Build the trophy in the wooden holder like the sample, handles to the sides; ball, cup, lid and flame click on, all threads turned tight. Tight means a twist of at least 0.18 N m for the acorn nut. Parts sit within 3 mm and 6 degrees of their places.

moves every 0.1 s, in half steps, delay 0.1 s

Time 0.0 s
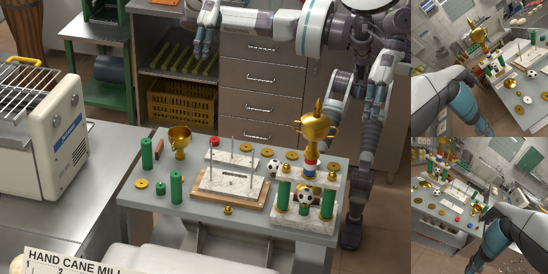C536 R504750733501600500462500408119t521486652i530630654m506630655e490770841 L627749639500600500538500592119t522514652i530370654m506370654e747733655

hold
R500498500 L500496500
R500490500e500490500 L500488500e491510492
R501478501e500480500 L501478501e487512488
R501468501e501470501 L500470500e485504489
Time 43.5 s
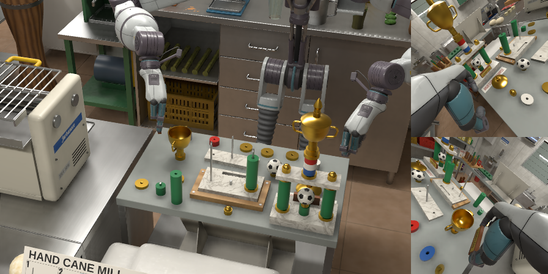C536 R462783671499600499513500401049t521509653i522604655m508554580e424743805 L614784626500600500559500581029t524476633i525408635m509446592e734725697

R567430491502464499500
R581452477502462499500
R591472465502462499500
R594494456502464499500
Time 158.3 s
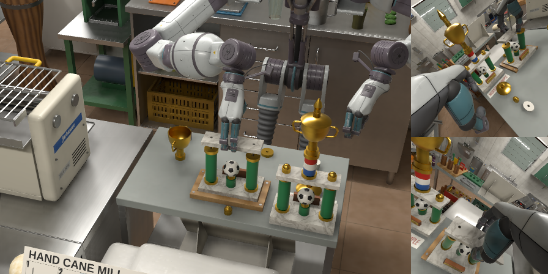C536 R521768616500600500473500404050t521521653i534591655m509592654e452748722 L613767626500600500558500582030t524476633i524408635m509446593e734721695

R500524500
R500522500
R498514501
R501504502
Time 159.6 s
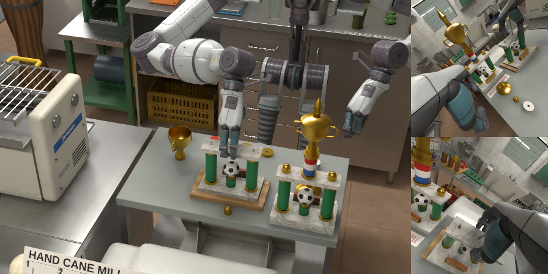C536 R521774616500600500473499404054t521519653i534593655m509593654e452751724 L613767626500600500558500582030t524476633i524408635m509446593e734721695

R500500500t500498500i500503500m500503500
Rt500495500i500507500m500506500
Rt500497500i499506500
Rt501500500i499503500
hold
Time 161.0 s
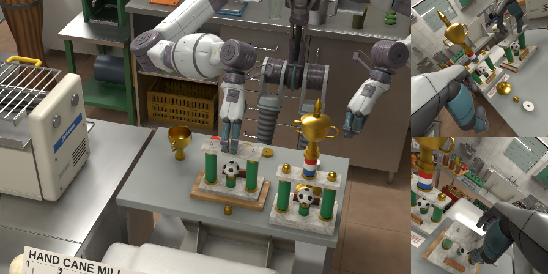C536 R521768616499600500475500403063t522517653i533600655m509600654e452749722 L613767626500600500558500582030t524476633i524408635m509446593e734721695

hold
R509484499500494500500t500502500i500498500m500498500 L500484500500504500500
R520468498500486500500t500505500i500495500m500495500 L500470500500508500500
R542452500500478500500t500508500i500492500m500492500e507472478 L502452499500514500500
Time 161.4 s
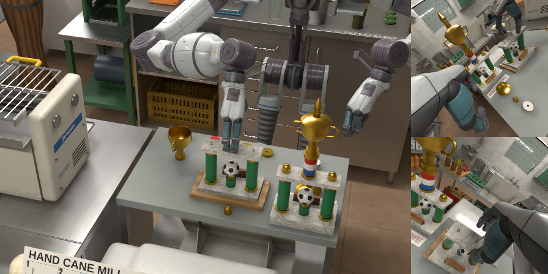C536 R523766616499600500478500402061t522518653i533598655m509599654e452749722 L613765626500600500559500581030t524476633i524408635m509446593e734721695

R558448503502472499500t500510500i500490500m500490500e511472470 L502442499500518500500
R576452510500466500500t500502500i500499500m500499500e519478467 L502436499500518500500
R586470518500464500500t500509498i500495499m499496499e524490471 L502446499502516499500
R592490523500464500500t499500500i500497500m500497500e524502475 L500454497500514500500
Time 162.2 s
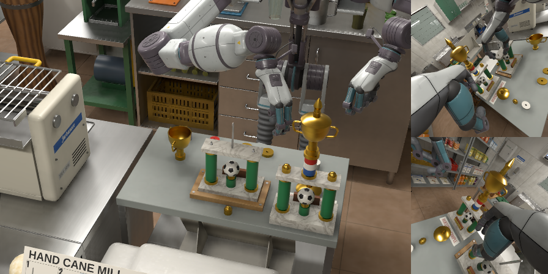C536 R556759624499600500527500404035t522531653i533586654m509587654e460745712 L613747626500600500573500568030t524476633i524408635m509446593e733715693

R574560528500462497500t500503500i500498500m500497500
R571566528500464497500t499493501i501503501m500502501
R568568527502464499500
R563572524502464499500
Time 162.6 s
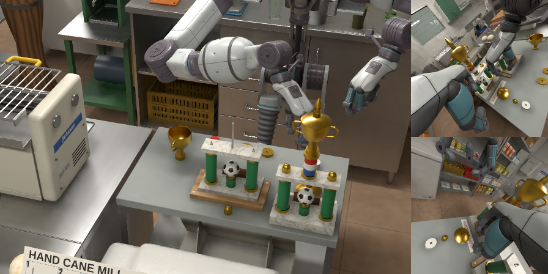C536 R572772630499600500552500415032t521533653i533585654m509585654e465753711 L613747626500600500573500569030t524476633i524408635m509446593e733716693

R562574522500464500500 L500500500
R557578521500464500500
R552576517500466497500
R541566513500472497500e517522503
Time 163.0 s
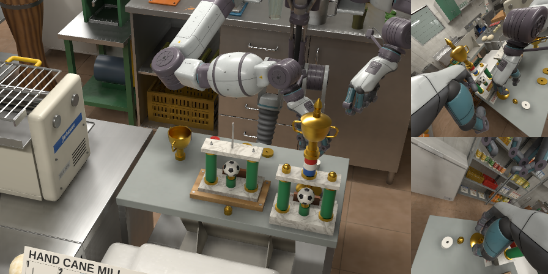C536 R585789635499600500573501432035t521530653i534586654m509586654e471760711 L613747626500600500573500569030t524476633i524408635m509446593e733716693

R529554509500478500500
R515538504500486500500
R507528503502492499500
R501512502
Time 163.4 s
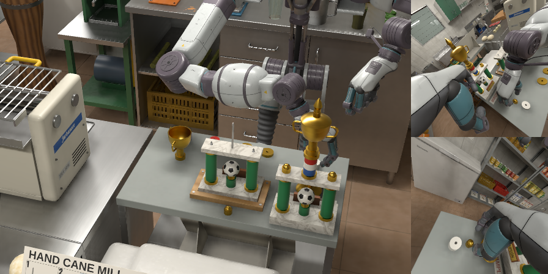C536 R591799637499600500582501443035t521530653i534586654m509586654e475764712 L613747626500600500573500569030t524476633i524408635m509446593e733715693

hold
hold
hold
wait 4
R500518497
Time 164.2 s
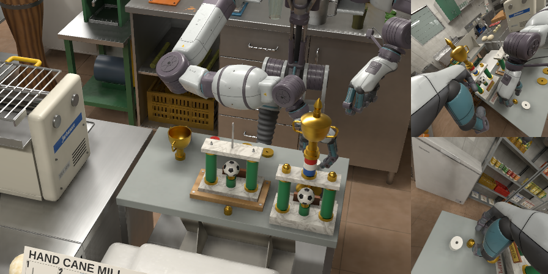C536 R591800637499600500583501444035t521530653i534586654m509586654e475764712 L613747626500600500573500569030t524476633i524408635m509446593e733716693

R500536497
R500552500
R500552500
R500544500
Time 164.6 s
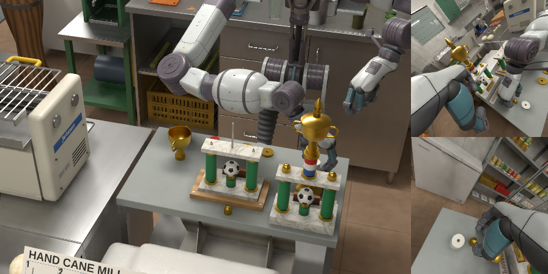C536 R591807636499600500583501444035t521530653i534586654m509586654e476767714 L613747626500600500573500569030t524476633i524408635m509446593e733716693

R500526500
R500512500
hold
hold
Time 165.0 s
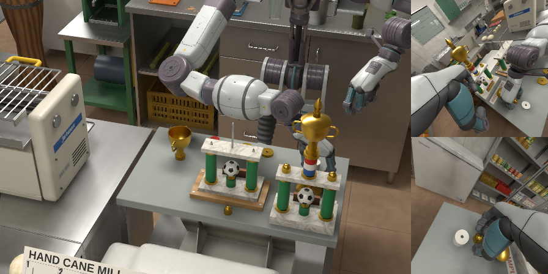C536 R591813636499600500583501444035t521530653i534586654m509586654e476770715 L613747626500600500573500569030t524476633i524408635m509446593e733715693

R500500500
Rt500502500i500499500m500499500
Rt500505500i500495500m500496500
hold
Rt500504500i500495500m500496500
Rt500503500i500495500m500496500
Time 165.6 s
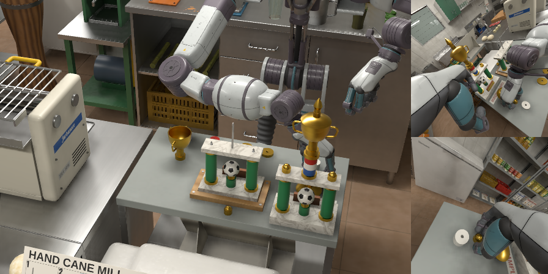C536 R591813636499600500583501444027t521535653i534581654m509582654e476770715 L613747626500600500573500569030t524476633i524408635m509446593e733716693

Rt500503500i500495500m500496500
Rt500503500i500495500m500496500
Rt500503500i500495500m500496500
Rt500498500i499500500m500496500
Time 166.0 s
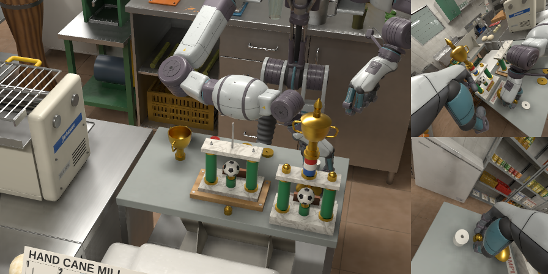C536 R591813636499600500583501444019t521537653i534576655m509577654e476770715 L613747626500600500573500569030t524476633i524408635m509446593e733716693

Rm500496500
Rm500495500
Rt501506499i500496499m500500499
Rt501510498i500494499m500500499
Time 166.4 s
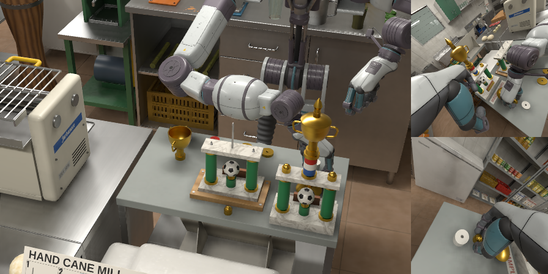C536 R591813636499600500583501444020t521535653i533577655m509573655e476770715 L613747626500600500573500569030t524476633i524408635m509446593e733716693

Rt501508499i500496500m500501500
R500498500i500496499m500499500
R500490500t501507498i499495498m500498499
R500478500
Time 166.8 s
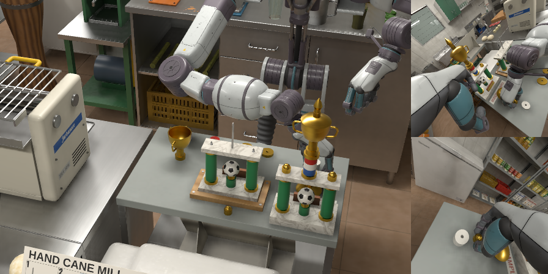C536 R591813637499600500583501444017t521538653i534576655m509575654e476770715 L613747626500600500573500569030t524476633i524408635m509446593e733715693

R492460499500498500500t501508498i499494498m500497499
R482446498500496500500
R465434495500494500500t501509498i499493498m499497499
R450426491500492500500t502510498m499496499e462452495
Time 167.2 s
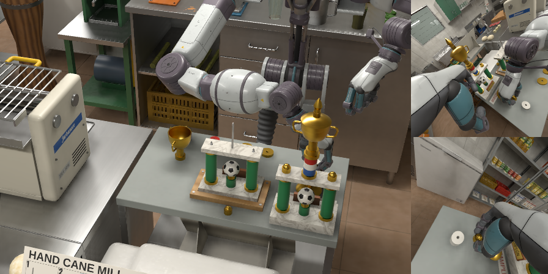C536 R588804636499600500584500446016t521538653i534575655m509574654e474767714 L613747626500600500573500569030t524476633i524408635m509446593e733715693

R439422487500492500500t502512497i498492498m500496498e458448496
R435424485500492500500e460450499
R433428481502492499500
R431428478503492500500
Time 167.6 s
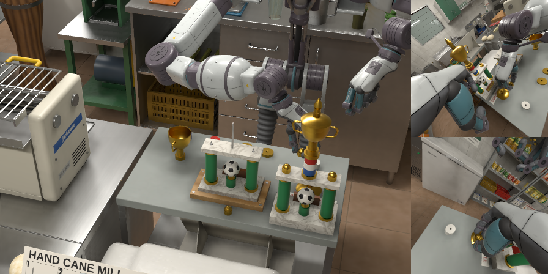C536 R575788633500600499587500451015t521539653i534575655m509573654e466757714 L613747626500600500573500569030t524476633i524408635m509446593e733716693

R429434476503492500500
R427438473500492500500
R426442469500492500500
R424446465501492502500
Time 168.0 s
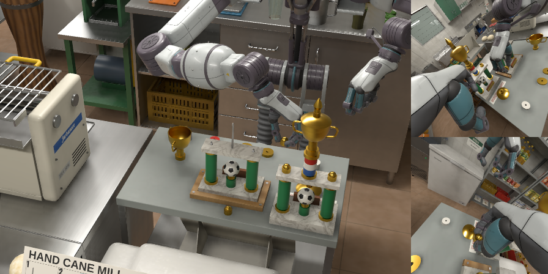C536 R559773628500600499590500456015t521539653i534575655m509573654e459748715 L613747626500600500573500569030t524476633i524408635m509446593e733716693

R425454460501492502500
R427460456500494500500
R436476455500496500500
R448490458501496502500
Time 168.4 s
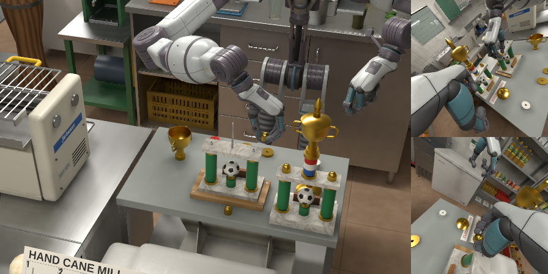C536 R545765620500600500592500461015t521539653i534575655m509573654e456741714 L613747626500600500573500569030t524476633i524408635m509446593e733715693

R467500467
R481506477
R492506489
hold
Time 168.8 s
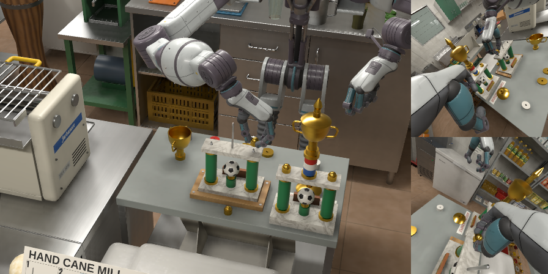C536 R537764612500600501593501462015t521539653i534575655m509573654e457739712 L613747626500600500573500569030t524476633i524408635m509446593e733716693

Rt502509498m500498500
Rt502507499i499493498
hold
hold
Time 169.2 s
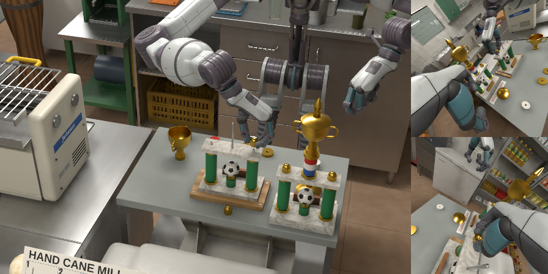C536 R537764612499600500593501462016t521538653i534575655m509573654e457739712 L613747626500600500573500569030t524476633i524408635m509446593e733715693

Rm500499499
hold
hold
R498504497
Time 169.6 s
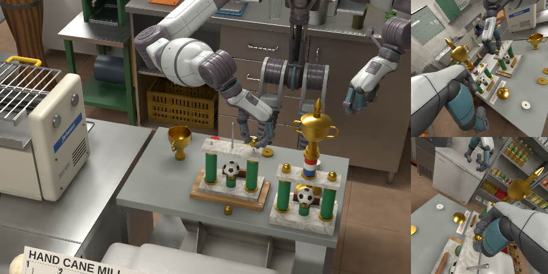C536 R537764612499600500593501462016t521538653i534575655m509573654e457739712 L613747626500600500573500569030t524476633i524408635m509446593e733715693

R497510495
R499514496
R499516498e498502504
R500514500e496500505
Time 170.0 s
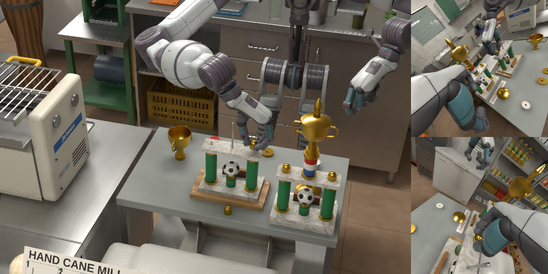C536 R536767612499600500593501462016t521538653i534575655m509573654e457740712 L613747626500600500573500569030t524476633i524408635m509446593e733716693

R498512501
hold
hold
Rt502509498i498492498
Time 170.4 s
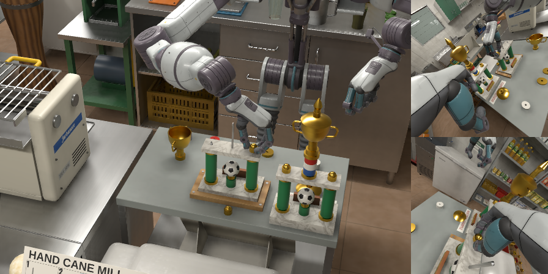C536 R536769612499600500593501462016t521538653i534575655m509574654e457740713 L613747626500600500573500569030t524476633i524408635m509446593e733715693

R500498500
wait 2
R498500501499522498500t502510497i498492497m500498499
R498504504499548498500t502511497i498491497m500497499
R496504505498568501500t502510497i499492497m500498500e477520533
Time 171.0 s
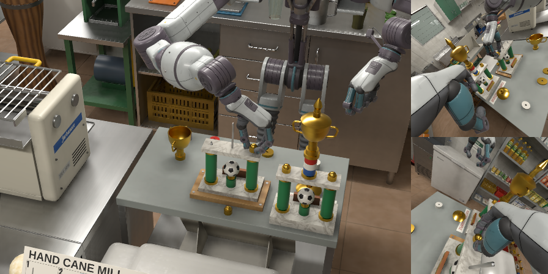C536 R536769612500600500590500457016t521538653i534575655m509574654e456741714 L613747626500600500573500569030t524476633i524408635m509446593e733715693

R498502504498578501500t502511497i499491497m500497499
R500502503500584500500i498490497
R501502504500586500500
R501502504498588501500
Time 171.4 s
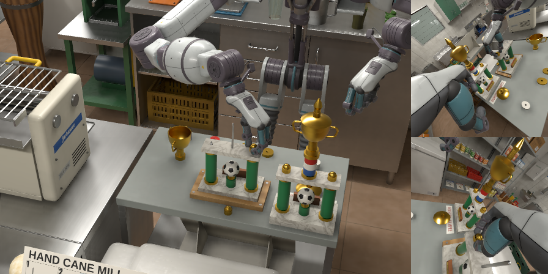C536 R536769612500600501554501416015t520539653i534575655m509574654e452744719 L613747626500600500573500569030t524476633i524408635m509446593e733715693

R502502503498592501500
R502502503498600501500
R502502503500608503500
R504502502500614503500
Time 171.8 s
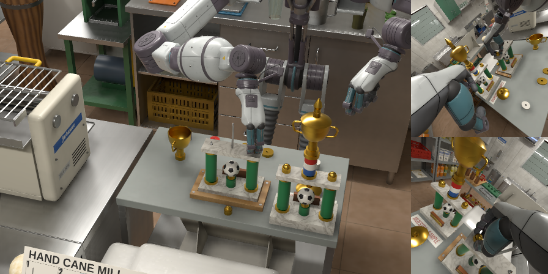C536 R536769612501600500488500401015t520539653i534575655m509574654e458748715 L613747626500600500573500569030t524476633i524408635m509446593e733715693

R504502502500606503500e590512434
R504500502501580504500e553464443
R506500501502558503500e509398447
R503500500502548503500t504510498e494362450
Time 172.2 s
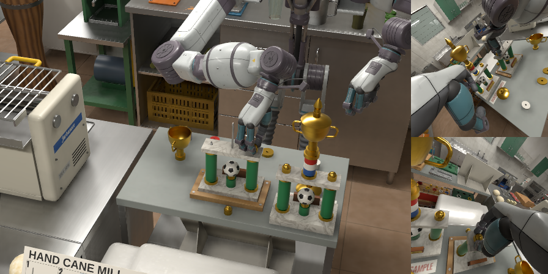C536 R537769612502600499429500430015t520540653i534575655m509575654e472748703 L613747626501600500573499569030t524476633i524408635m509446593e733716693

R501500502501546502500e500364456
R501500502503540500500e510392466
R501500502503524500500
hold
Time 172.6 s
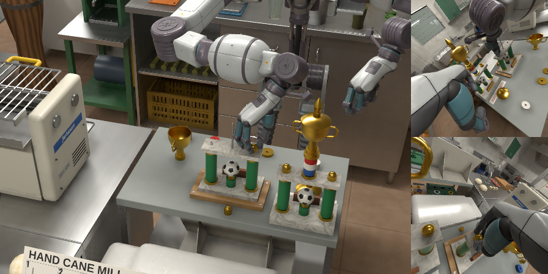C536 R537769612500600499407499463015t521540653i534575655m509574654e472722695 L613747626501600500573500569030t524476633i524408635m509446593e733715693

hold
hold
hold
hold
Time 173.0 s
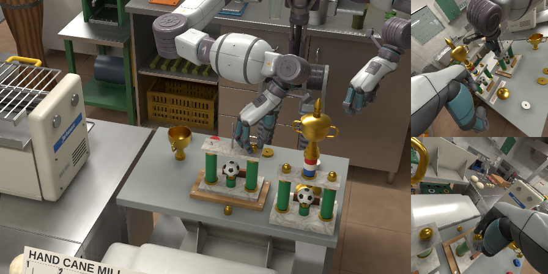C536 R537769613499600500406499466015t522539653i534575655m509574654e473720694 L613747626500600500573500569030t524476633i524408635m509446593e733715693

hold
hold
R503500500t502507498i499493498m500498499e499486498
R504502502t500502500i500498500m500499500e498478497
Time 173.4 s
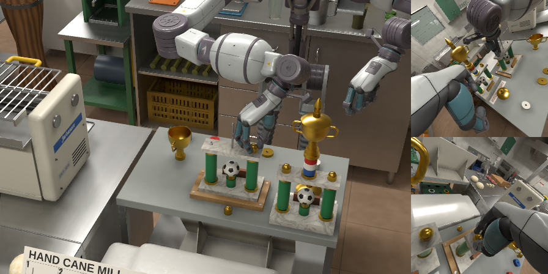C536 R537769613499600500406499466015t522539653i534575655m509574654e473720694 L613747626500600500573500569030t524476633i524408635m509446593e733715693

R504500502t500499500i500501500m500501500e498478497
R503500500500496500500e494476499
R503500500500478500500t500499500i499500500m500501500e481466508
R501500502502454499500t500498500i499500500
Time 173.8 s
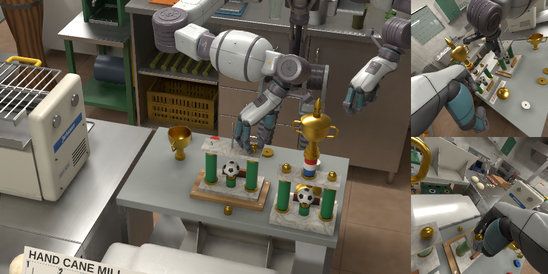C536 R537770613499600500407499464018t522538653i534578656m509576654e472715693 L613747626500600500573500569030t524476633i524408635m509446593e733716693

R500498500502422499500t500496500i499503499m500503500e435474543
R498500501502398499500t500496500i499505498m500505499
R498498501500390497500t500498500m500505499e411484575
R497498500500390497500i500501500m500504500
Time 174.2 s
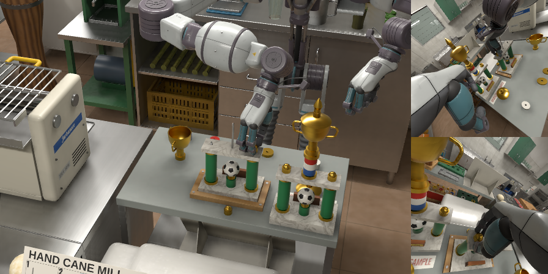C536 R537770613498600501445500417026t521535653i533582654m509581654e460709701 L613747626500600500573500569030t524476633i524408635m509446593e733716693

R496496501500400497500m500501500e433494567
R496502501500412497500m500499500
R496500498499418496500e463498541
R497498495499424496500
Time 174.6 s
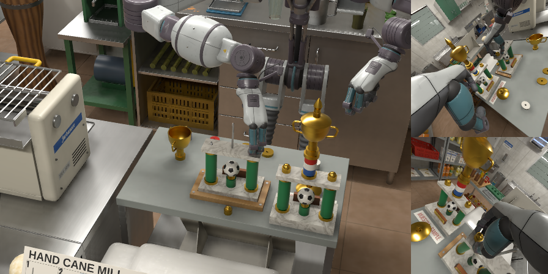C536 R537769613498600501513501401027t521534653i533582655m509582654e447707714 L613747626500600500573500569030t524476633i524408635m509446593e733716693

R495498496500430497500
R498500497500434497500
R498500497500436497500
R498500497502434499500
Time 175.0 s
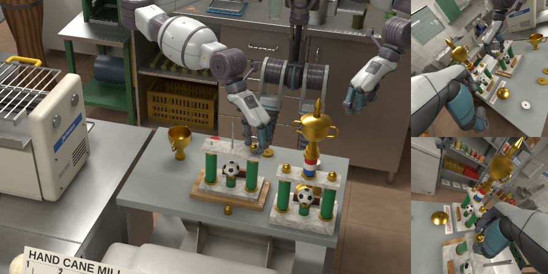C536 R536769613499600499561500421027t521534653i533582655m509582654e444707718 L613747626500600500573500569030t524476633i524408635m509446593e733715693

R499500498502432499500
R500498497503432498500e532564472
R500500497504424499500e553600460
R498504497503414500500e580610446
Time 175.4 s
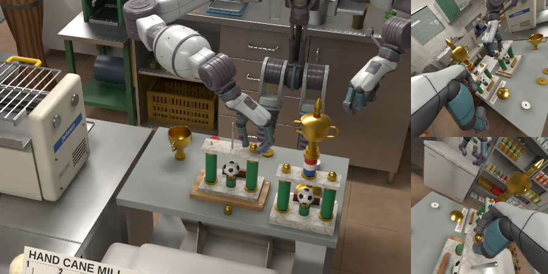C536 R536768612499600499592500460027t521535653i533582655m509582654e447715715 L613747626500600500573500569030t524476633i524408635m509446593e733715693

R498504497503422500500e580574446
R502502499503456500500
hold
R498500504501498502500
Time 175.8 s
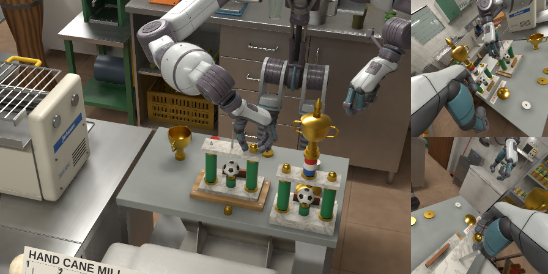C536 R536769611500600499600500503027t521535653i533582655m509582654e460731706 L613747625500600500573500569030t524476633i524408635m509446593e733715693

hold
hold
hold
hold
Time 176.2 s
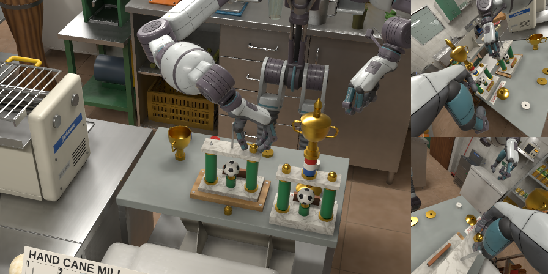C536 R536769612500600499600500503027t521535653i533582655m509582654e461731706 L613747626500600500573500569030t524476633i524408635m509446593e733715693

R500502497
R500502497
hold
R500500500
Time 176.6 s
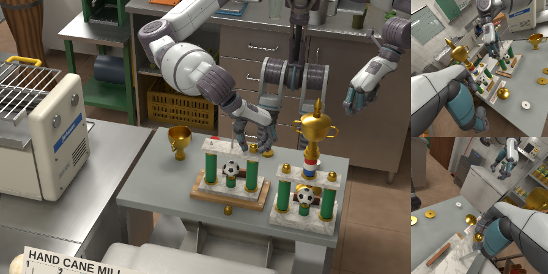C536 R536769612500600500600500503027t521535653i533582655m509582654e461731705 L613747626500600500573500569030t524476633i524408635m509446593e733715693

hold
Rt500501500i500498500
Rt500505500i500495500m500496501
R500502500i500494500
Rt500504500m500495500
Rt501507498i500496498m499497498
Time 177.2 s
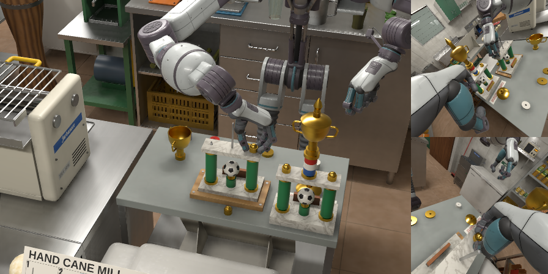C536 R536769612500600500600500503021t521538653i533578655m509579655e461731705 L613747626500600500573500569030t524476633i524408635m509446593e733715693

R498502501500516500500t501512496i499494497m499496497
R500502503500538500500i499494498m500497498
R500500503500560500500t501511497i499493498
R501500502500576500500t503515496i498490498m500495499
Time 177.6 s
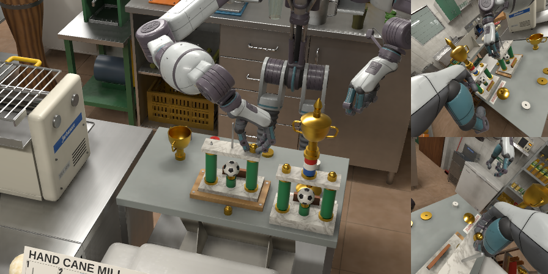C536 R536770612499600500599501490016t521541652i534578654m509576653e458732708 L613747626500600500573500569030t524476633i524408635m509446593e733715693

R502500503497582500500t504519494i498488497m499493498e450494547
R502500503497580500500t504521493i498487496
R501500502497578500500t505522493e475508530
R503500500497580500500t505521493
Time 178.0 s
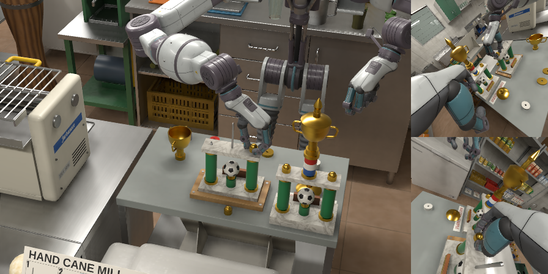C536 R536770612499600501578501437014t519541652i534576655m508575653e449731717 L613747626500600500573500569030t524476633i524408635m509446593e733716693

R503500500497580500500t505518494i498490496m500495498
R503500500497580500500t505516495i498491497m500496499
R504500499498584501500t505514496i498492498m500497499
R504500499500592503500
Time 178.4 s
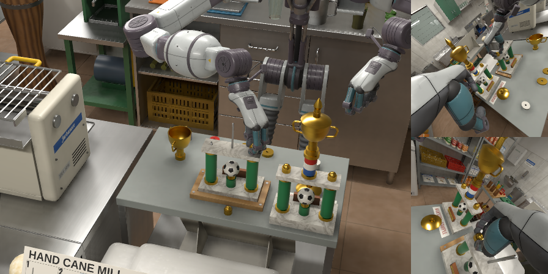C536 R536770613500600500529500404014t519541652i534576654m508575653e448733719 L613747626500600500573500569030t524476633i524408635m509446593e733716693

R504502499500600503500t505513497m500498499e555510449
R506502498500608503500t505512497i498492497
R506502498500612503500t505511497m501499499e590516426
R506502498500596503500t505510498i498494498m501499500
